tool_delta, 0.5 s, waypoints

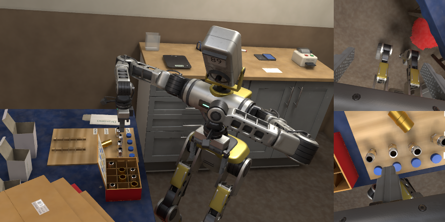R -112 859 1269, 0 100 0, -18 0 98, 0. L 220 732 923, 0 100 0, -80 0 59, 110. Base. Camera 995, 5 50 86, 99 -11 0

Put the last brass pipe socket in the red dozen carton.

R535516521484448470544 B500500500
